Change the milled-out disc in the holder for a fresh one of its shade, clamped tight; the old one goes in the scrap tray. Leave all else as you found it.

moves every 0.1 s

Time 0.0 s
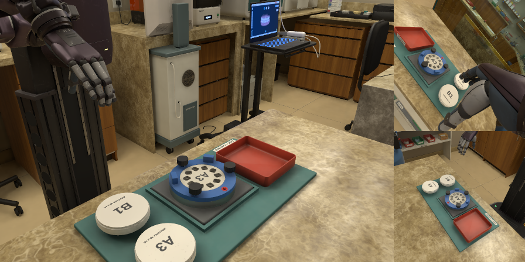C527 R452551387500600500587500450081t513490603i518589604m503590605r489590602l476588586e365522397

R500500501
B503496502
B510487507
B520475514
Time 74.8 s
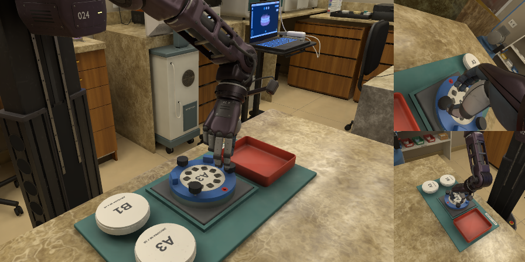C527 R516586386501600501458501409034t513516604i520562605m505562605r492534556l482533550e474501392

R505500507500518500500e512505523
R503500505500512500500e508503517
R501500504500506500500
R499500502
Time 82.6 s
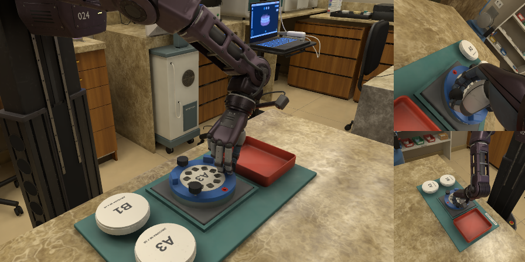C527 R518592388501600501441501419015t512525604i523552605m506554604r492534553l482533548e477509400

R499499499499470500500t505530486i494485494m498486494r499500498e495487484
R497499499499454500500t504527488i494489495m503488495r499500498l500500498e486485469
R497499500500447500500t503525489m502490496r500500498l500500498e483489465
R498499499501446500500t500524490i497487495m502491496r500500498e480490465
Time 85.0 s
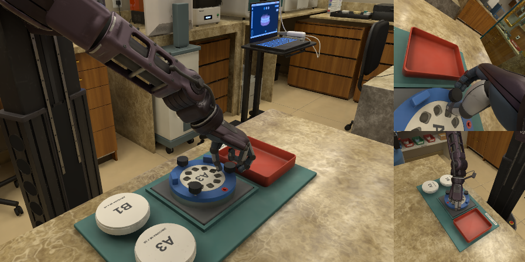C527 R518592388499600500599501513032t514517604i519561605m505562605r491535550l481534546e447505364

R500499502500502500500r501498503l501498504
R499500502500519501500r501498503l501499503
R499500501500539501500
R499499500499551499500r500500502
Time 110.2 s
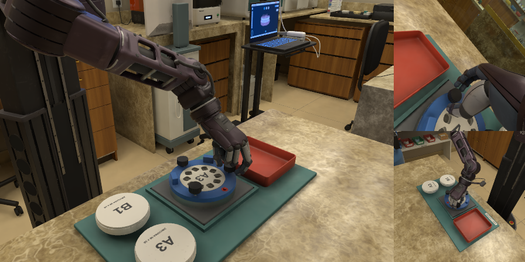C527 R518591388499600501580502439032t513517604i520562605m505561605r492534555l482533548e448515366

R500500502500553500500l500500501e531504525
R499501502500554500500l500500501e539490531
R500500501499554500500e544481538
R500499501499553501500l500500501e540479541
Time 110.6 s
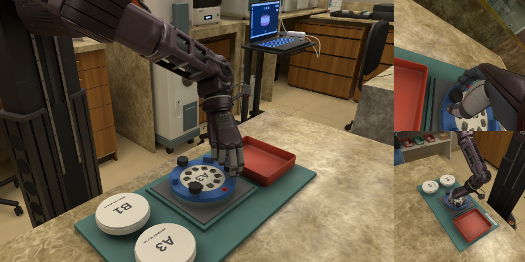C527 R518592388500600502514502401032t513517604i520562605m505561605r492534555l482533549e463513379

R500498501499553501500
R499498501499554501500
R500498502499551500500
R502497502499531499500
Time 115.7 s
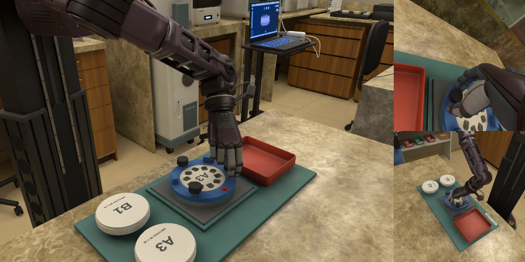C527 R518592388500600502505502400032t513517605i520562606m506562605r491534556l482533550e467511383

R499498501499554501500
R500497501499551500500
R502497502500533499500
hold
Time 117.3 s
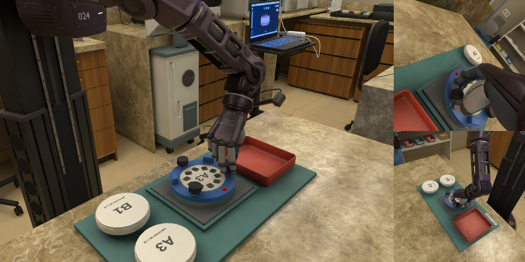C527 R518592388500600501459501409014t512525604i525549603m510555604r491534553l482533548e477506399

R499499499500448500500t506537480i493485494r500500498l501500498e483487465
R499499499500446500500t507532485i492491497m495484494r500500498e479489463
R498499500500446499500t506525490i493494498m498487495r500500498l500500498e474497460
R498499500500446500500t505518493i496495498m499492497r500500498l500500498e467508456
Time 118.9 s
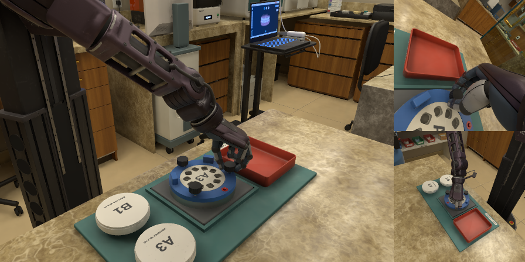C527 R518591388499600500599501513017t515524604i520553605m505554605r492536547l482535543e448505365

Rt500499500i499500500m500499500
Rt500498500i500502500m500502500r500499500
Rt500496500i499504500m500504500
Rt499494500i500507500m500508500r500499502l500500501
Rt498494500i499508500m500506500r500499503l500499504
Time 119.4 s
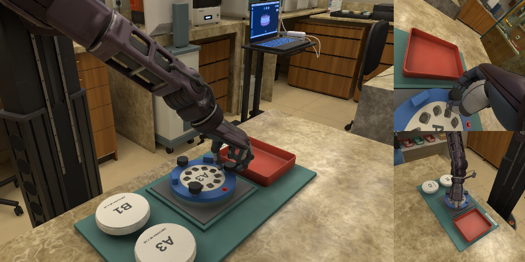C527 R518591388499600500599501513026t515520605i520558605m505558605r492535548l482535543e448505364

Rt498497500i500505500
Ri500501500r500499505l500499502
R500500502500511501500l501498503
R500500502500531501500l501499503
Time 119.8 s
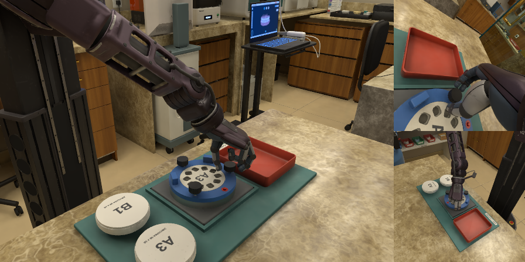C527 R518591388498600500600502507033t513516605i520562605m505562605r492534553l482533547e447506364

R499500501500547500500r500500502e497526502
R500498500499553499500
R501498502499554499500r500500502l500500501
R500500502499554500500e526511522
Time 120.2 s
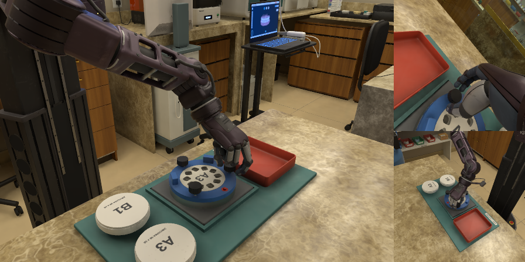C527 R518591388499600501579502439033t513516605i520561605m505562605r492534555l482532549e449516368

R499501502500553500500e534496527
R499500502499554500500e542485535
R500499501499554501500e542480540
R500498501499554501500e539480544
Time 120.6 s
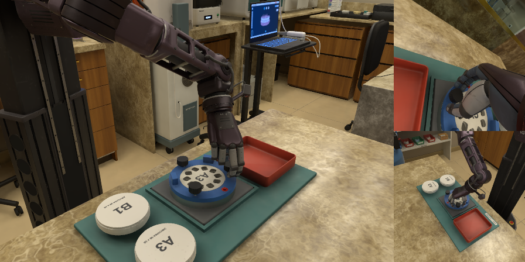C527 R518592388500600502514502401033t513516605i520561605m505562605r492534556l482532550e465512381

R499498501499553501500
R499498500499554500500
R501498501500542500500
R502497502500521499500
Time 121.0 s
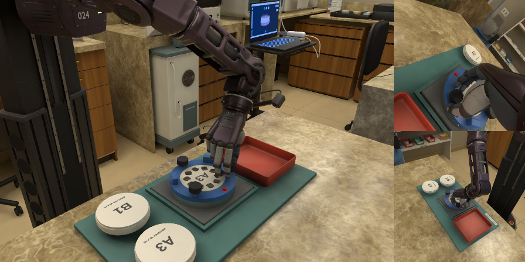C527 R518592387500600501445501416033t513516605i520561605m505562605r492534556l482532550e476509398

hold
R499499501
hold
Rt499505500i500495500m500495500
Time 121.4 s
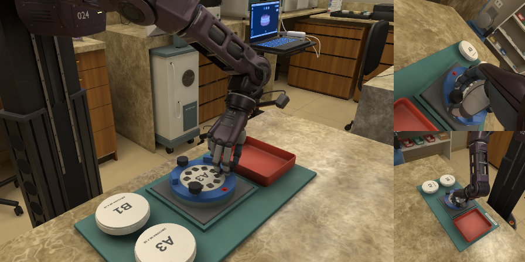C527 R518591388501600501441501419033t513516605i520561605m505562605r492534556l482532550e477509400

hold
Rt500505500i500494500
Rt500505500i500495500m500495500
Rt500502500i500496500
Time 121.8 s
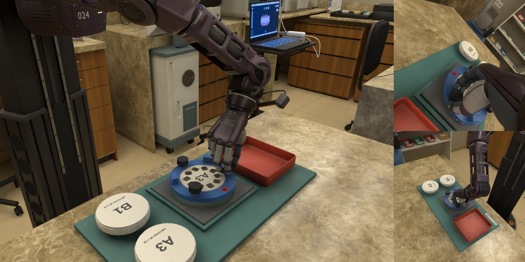C527 R518591388501600501442501419022t513521605i520555606m505556605r492534556l482532550e477509400

Rt501515496i499493498m500494498r500500499
Rt504532486i498485494m500487493r500500497l500500498
Rt505540478i497480491m499482490l501500498
R499499502500497500500t504537480i497483492m499484491e502495502
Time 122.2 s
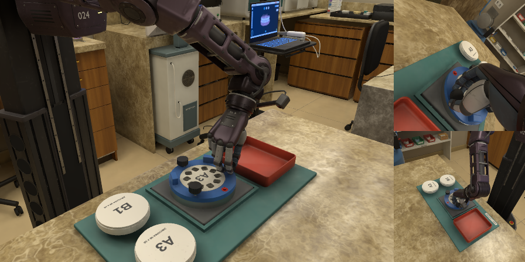C527 R519592388501600501442502419016t513525604i520552605m503554604r492534553l482532548e477509400

R499499501500479500500t504538480i497481492m500482491r500500498l501501498e499484494
R497499501500459500500i497481492r500500498e491481477
R498498500500448500500t503534483i496483493m501483492r500500498l500500498e484489465
R499499500500447500500t502529487i494489496m498486495r500500498l500500498
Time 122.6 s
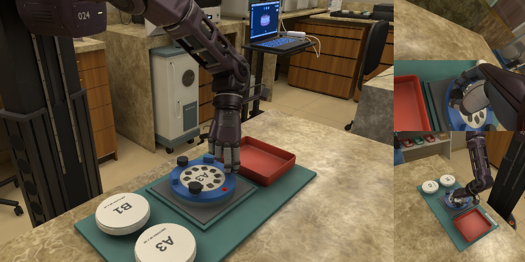C527 R518592388500600502496502400016t513525604i521551605m507554604r492534551l483533546e474503392

R499499500500446500500t501522492i496492497m498490496r500500498e476496463
R498499501500446500500t500516495i498494498m498493498r500500498l500500498e467509456
R499499500500446500500t499512496i499495498m500494498r500500498l500501498e459517454
R499499499500446499500t499509497m500495498r500501498e458518460
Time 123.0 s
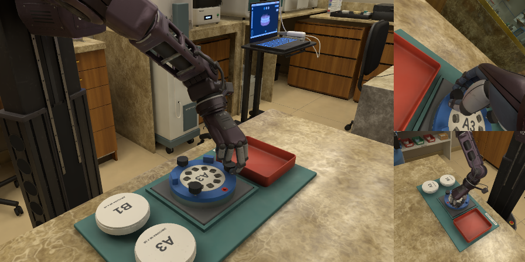C527 R518592388498600501567502426017t514524604i520553605m505555605r492533549l482534544e461505376

R499499499500446499500t499512496m500493497e459512466
R499499499500447499500t500520493i498491497m500490496l500501500
R499499499500446500500t501530487i497486495m500486494r499501500e476498483
R499499500500450500500t503536482i497482493m500482492l500501500e490490492
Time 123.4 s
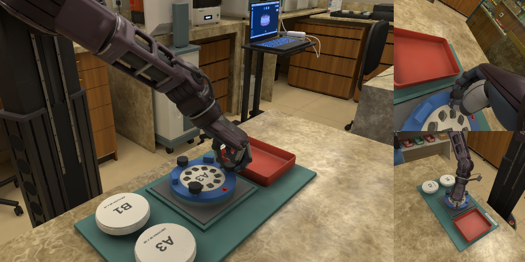C527 R518592388498600500600503493016t514525604i520552605m505554605r492535548l482535543e448507365

R500499499500468499500t502536481m499482491r499501499
R501498499500487499500t502534483i496483493r500501499
Rt501530486i495487495m499485493r500501499
Rt500525490i496490496m503488495
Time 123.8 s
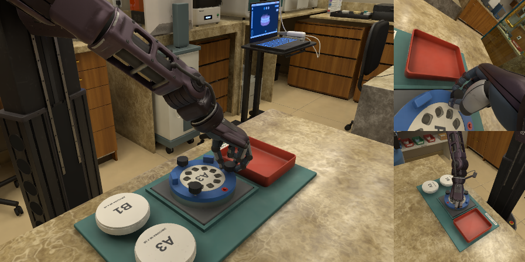C527 R518591389498600500599502513015t514525604i520551605m502553605r491536547l482535543e449504365

Rt499521492i498491497m504490496
Rt499511497i499495499m500494498
Rt500501500i500499500m498499500
Rt500498500i500501500m498501500
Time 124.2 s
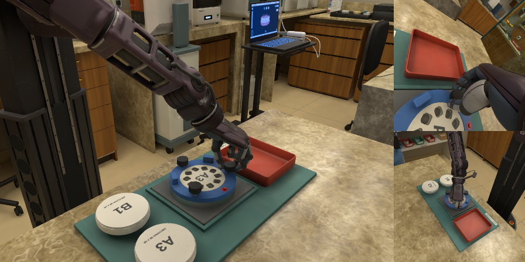C527 R518591388499600500599501513018t515523605i521553605m503554605r491536547l482535543e449504365

Rt500497499i500504499m498503499
Rt499493499i500508499m499508499r500500501l500500501
Rt498493500i499509500m501507500r500497503
Rt498496500m503504500r500498505l501498503
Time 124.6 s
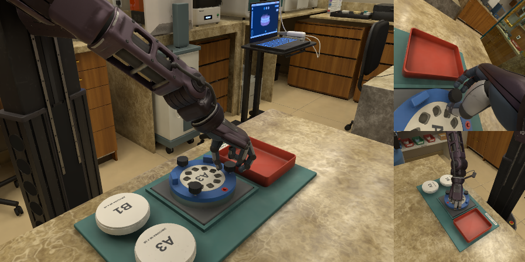C527 R518591388499600500599501513033t514516604i520561605m502561605r492534549l482535544e449503365

Ri499502501m503501501r500499503l501497504
R499500502500511500500t499501500r500500502l500498504
R499500502500532500500i500499500r500500502l500500503
R499500500500548500500m501500500l500500502
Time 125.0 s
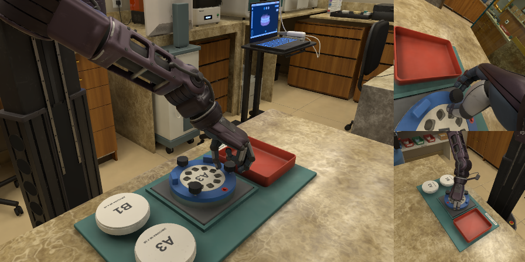C527 R518592388498600501599502484033t513516604i520562605m505562606r492534553l482533549e446509364

R500498500499554499500r500500502e508523510
R501499502499554499500r500500502l500500501
R501500502499554500500e527510523
R499501502500553501500r500500502e534497527
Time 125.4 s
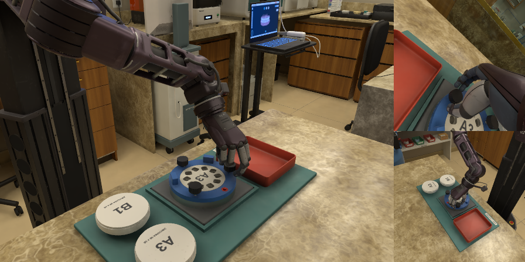C527 R518591388499600502559502419033t512517604i520562605m505562605r492534555l482533550e452517370

R499499502500553500500r500500501e542485534
R499499501499553500500e542479539
R500498501499554501500e539479544
R500498501499554501500
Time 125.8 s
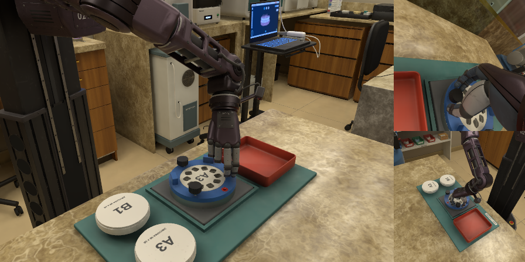C527 R518592388500600502486502401033t512517604i520562605m505562605r492534555l482533550e468510385

R499498501499554501500
R500498501499542500500
R502497502500521499500
hold
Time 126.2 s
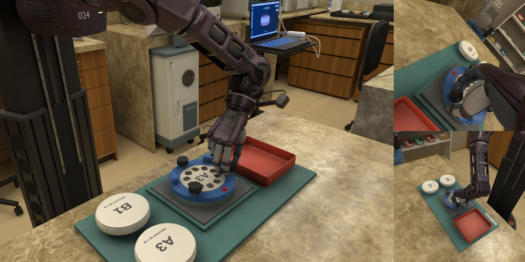C527 R518591388501600501441501419033t512517604i520562605m505562605r492534555l482533550e477509399

hold
hold
R500499501t500505500i500495500m500495500
Rt500509500
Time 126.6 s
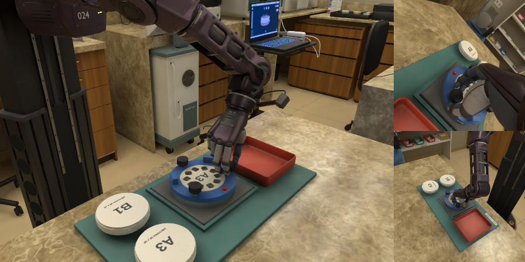C527 R518591388501600501441502419028t513519604i520559605m505559605r492534555l482533550e477509400

R500499501t500504500i500495500m500495500
Rt500503500i500495500m500495500
Rt500504499i500498499m500497499
Rt503525491i499489496m499488495r500500498l501500499
Rt506542477i497480491m499480489l501500498
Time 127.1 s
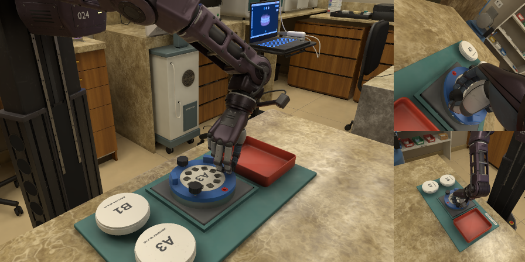C527 R518591388501600501441502419019t513523604i520554604m505555605r492534555l482533550e477509400

Rt508547467i497476489m499476486r500500497
R499499501499496500500l501500498e501494502
R499499500499479500500t507544471r500500498l500500498e497485492
R498499500500459500500t505540475i499478490m499478488r500500498l500500498e491483476
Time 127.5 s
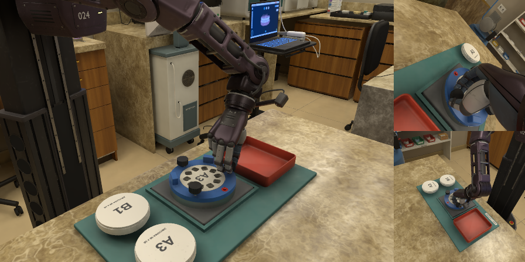C527 R519591388500600501452501413016t515526604i518554605m504554604r492533552l483533547e477506399

R498499500500449500500t503538478i499478491m501480490r500500498l500500498e483487465
R499499500500446500500t498533483i501482494m501485493r500500498
R500499500501446500500t495530486i504484495m501489495r500500498l500501498
R500499501500446500500t492527488m503491496r500501498
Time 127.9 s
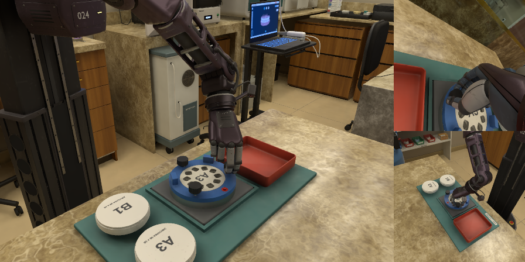C527 R518591388500600501524501403015t519525604i519553605m504552605r492533550l482533545e470500386

R500499501500446500500t491523491i500490497m501492496
R500499500500445500500t492517494i499494498m501493497r500501499l500501499
R499499499500446500500t495513496i498497499m501493497r500501499l500501499
R499499498500446500500t498511497i499499500m500494498
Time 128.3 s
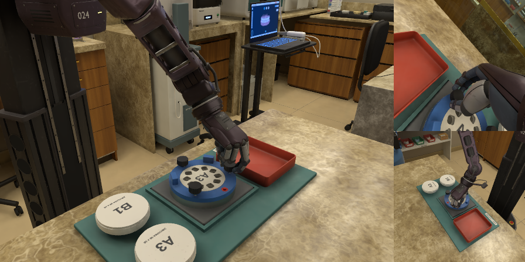C527 R518591389499600501586502448017t510524604i521552605m505555605r492534548l482535543e461496376

R499500498500446500500
R499500498500450500500t500517494i499496498m500491496r499501499e475512478
R500499498499468499500t501522492i498493497m500489495
R501499498500487498500t501524490i498491496m499487494
